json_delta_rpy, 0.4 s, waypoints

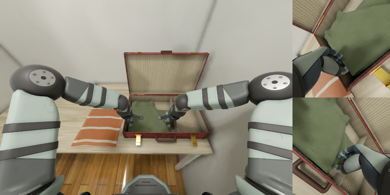R 446 -135 93, -33 2 -95, 95 -1 -33, 25, tips 13 21 105, 17 58 106, 3 58 105, -10 58 102. L 451 96 91, -32 1 -95, -95 0 32, 22, tips 13 -23 104, 18 -57 105, 3 -57 105, -10 -58 102. Base. Head 0 46. Camera 136 0 657, 69 0 -72, 0 -100 0

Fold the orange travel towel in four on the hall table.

{"right": {"position": {"x": -18.3, "y": -0.8, "z": 106.2}, "rotation": {"roll": -0.2, "pitch": -19.2, "yaw": 0.3}, "grip": 0.30, "thumb": {"thumb_x": 0.2, "thumb_y": 0.3, "thumb_z": 0.0}, "index": {"index_x": 0.3, "index_y": 0.4, "index_z": -0.6}, "middle": {"middle_x": -0.2, "middle_y": 0.2, "middle_z": 0.1}, "ring": {"ring_x": 0.0, "ring_y": 0.1, "ring_z": 0.0}}, "left": {"position": {"x": -17.3, "y": -0.7, "z": 107.1}, "rotation": {"roll": -0.2, "pitch": -19.1, "yaw": 0.0}, "grip": 0.29, "thumb": {"thumb_x": 0.0, "thumb_y": 1.6, "thumb_z": 0.3}, "index": {"index_x": 0.0, "index_y": -0.2, "index_z": 0.1}, "middle": {"middle_x": 0.0, "middle_y": 0.2, "middle_z": -0.3}, "ring": {"ring_x": 0.0, "ring_y": -0.4, "ring_z": 0.0}}, "base": {"forward": 0.0, "left": 0.2, "turn_left": 0.0}}
